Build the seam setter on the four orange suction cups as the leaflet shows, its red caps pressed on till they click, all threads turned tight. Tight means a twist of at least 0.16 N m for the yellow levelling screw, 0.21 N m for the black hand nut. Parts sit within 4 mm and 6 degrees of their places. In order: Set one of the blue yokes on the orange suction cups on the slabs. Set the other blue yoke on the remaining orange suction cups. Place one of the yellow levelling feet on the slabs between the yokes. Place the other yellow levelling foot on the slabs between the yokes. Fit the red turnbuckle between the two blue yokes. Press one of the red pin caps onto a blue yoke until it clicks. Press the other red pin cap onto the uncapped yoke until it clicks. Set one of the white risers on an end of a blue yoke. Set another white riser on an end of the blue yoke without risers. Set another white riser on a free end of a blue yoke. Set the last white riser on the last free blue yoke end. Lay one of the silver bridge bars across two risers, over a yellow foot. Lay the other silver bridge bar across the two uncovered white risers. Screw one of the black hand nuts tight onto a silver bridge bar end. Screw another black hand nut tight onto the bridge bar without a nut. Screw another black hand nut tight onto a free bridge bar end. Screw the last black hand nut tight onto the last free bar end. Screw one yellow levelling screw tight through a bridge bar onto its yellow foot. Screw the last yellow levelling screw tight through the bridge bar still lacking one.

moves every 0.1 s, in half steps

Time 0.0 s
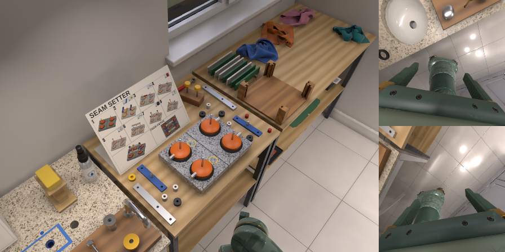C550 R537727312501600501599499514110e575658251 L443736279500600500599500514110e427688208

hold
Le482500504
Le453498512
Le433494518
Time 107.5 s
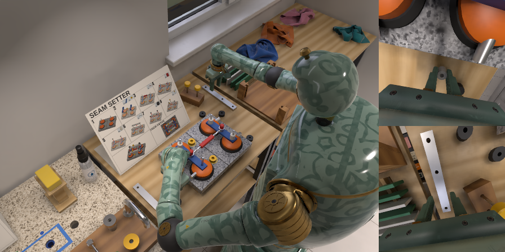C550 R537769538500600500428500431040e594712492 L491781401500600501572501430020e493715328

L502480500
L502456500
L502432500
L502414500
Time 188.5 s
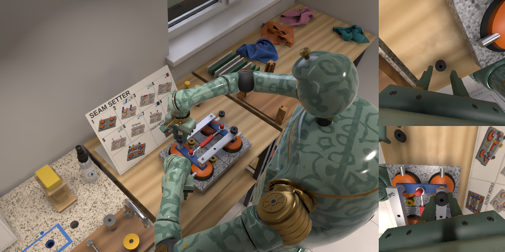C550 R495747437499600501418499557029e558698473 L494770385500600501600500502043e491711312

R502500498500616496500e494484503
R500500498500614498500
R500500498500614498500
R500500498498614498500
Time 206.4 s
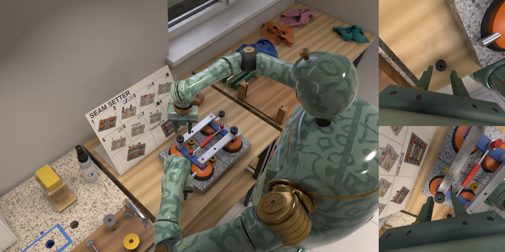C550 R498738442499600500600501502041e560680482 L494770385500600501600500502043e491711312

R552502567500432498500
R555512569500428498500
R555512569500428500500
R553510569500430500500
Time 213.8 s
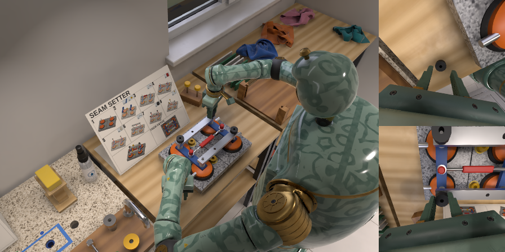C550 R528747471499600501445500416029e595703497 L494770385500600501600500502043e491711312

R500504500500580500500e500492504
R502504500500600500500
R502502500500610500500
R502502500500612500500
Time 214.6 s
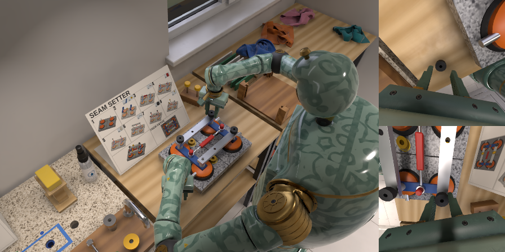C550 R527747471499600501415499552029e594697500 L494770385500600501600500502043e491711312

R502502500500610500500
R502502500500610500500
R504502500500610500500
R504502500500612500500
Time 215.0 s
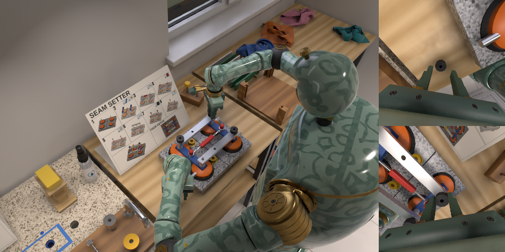C550 R527747471499600501480499598029e594692501 L494770385500600501600500502043e491711312

R504502500500610500500e502492504
R504500500500612500500
R504500500500612500500
R504500500500610500500
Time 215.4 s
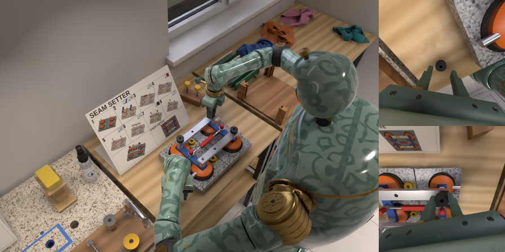C550 R527747472499600501560500580029e593690502 L494770385500600501600500502043e491711312

R504500500500610500500
R504500498500608500500
R502500498500590500500
R502500498500568500500
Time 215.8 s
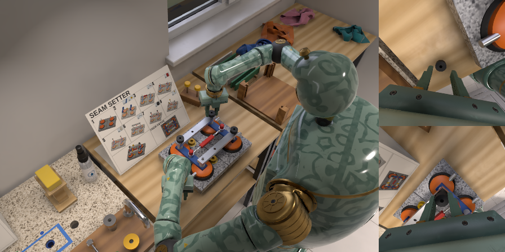C550 R528747472499600501599501517029e593686502 L494770386500600501600500502043e491711312

R502500498500538500500
hold
hold
R502500498500500500511
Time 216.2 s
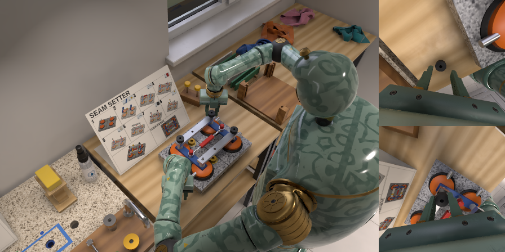C550 R528747472499600501600501500029e593685503 L494770386500600501600500502043e491711312

hold
hold
hold
R502498500500496500500
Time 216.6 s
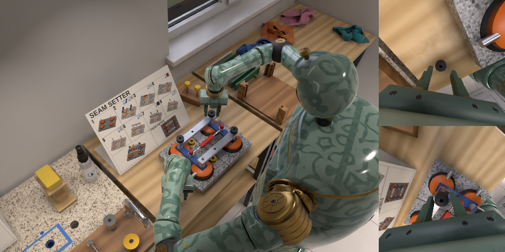C550 R528747471499600501600501500040e593685503 L494770385500600501600500502043e491711312

R502498500500474500500
R500500500500446500500
R500500500500416500500
R500498500500394500500e502520496
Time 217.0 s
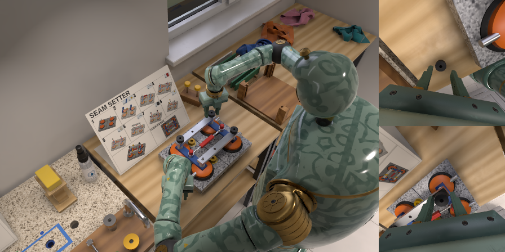C550 R528747471499600501588500547040e593687502 L494770385500600501600500502043e491711312

R500498500500386500500
R500500500500386500500
R500500500500384500500
R502500498500384500500
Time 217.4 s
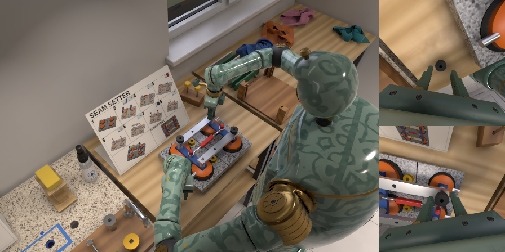C550 R528747472500600500521500598040e594691502 L494770385500600501600500502043e491711312

R502498500500384500500
R500498500500384500500
R500500500500384500500e501522494
R502500498500384500500
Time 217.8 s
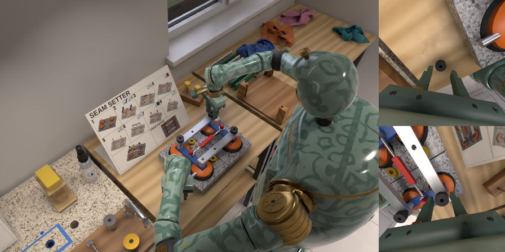C550 R528747471500600500438500579040e594694501 L494770385500600501600500502043e491711312

R500500500500384502500
R500500500500384502500
R502500500502384500500
R500498500502384500500
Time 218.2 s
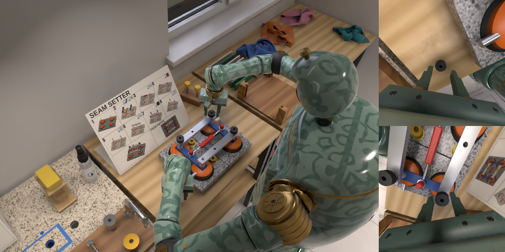C550 R528747472500600501400500503040e594698499 L494770385500600501600500502043e491711312

R500500498500386500500e501524490
R500500498500384500500
R502500500500384500500
R502498500500386500500
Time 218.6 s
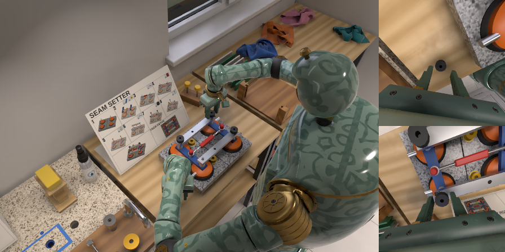C550 R528747472500600501433500425040e595702498 L494770385500600501600500502043e491711312

R500498500500384500500e501524490
R500500500500384502500
R500500500500384500500
R500498498500384500500
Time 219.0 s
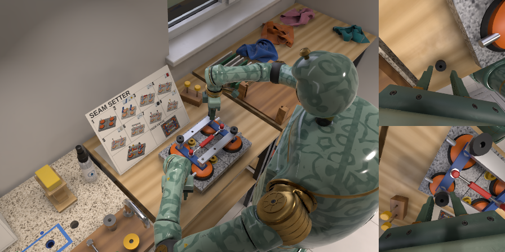C550 R528747472500600501515501401040e595707495 L494770385500600501600500502043e491711312

R500498498500384500500e499526484
R502500500500388500500
R502500500500408500500
R500500500500430500478
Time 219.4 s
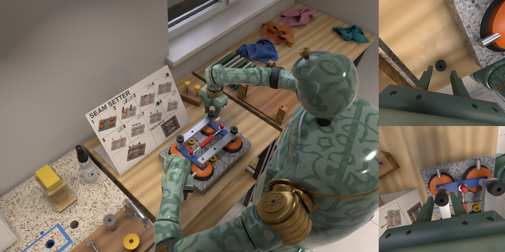C550 R528747472500600501578501438040e594712492 L494770385500600501600500502043e491711312

R500500500500462500500
R500500498500488500500
hold
R500500498500504500500
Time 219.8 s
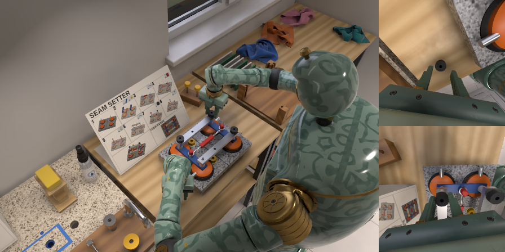C550 R528747472500600501585501447030e594713492 L494770386500600501600500502043e491711312

R502500498500528500500
R502500500500556500500
R502500500500584500500e503488510
R502500500500606500500
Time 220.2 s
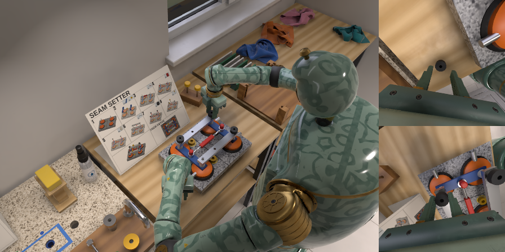C550 R528747472500600501550501413030e594711493 L494770385500600501600500502043e491711312

R500500500500614500500
R500500500500614500500
R502500500500614500500e501482510
R502500500500616500500
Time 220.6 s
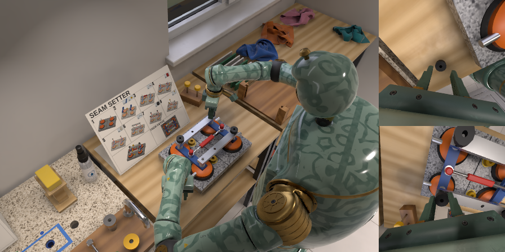C550 R528747472499600500466500406030e595706496 L494770385500600501600500502043e491712312

R502500500500616500500
R502500500500616500500
R500500500500616498500
R500500500500614498500e496484504
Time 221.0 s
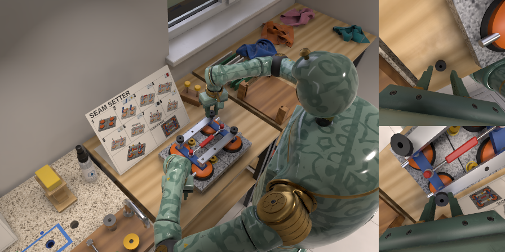C550 R528747472499600501410500456030e595701499 L494770385500600501600500502043e491712312

R502500500500616500500
R502500500500616500500
R502500500500616498500
R502500500500616500500
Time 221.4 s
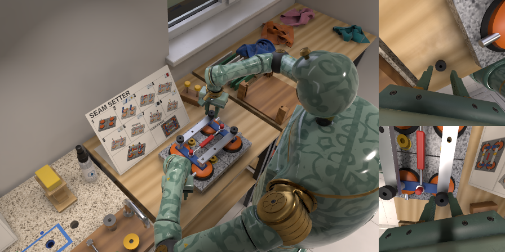C550 R528747471499600501414499550030e594697500 L494770385500600501600500502043e491711312

R502500500500616500500
R502500500500614498500e496488504
R502500500500616500500
R500500500500616500500
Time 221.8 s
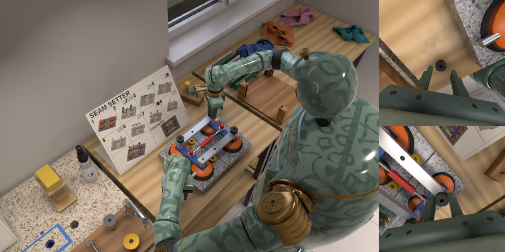C550 R528747471499600501483499599030e594693501 L494770385500600501600500502043e491712312

R500500500500616500500
R502500500500616500500
R502500500498616500500
R502500500500616500500
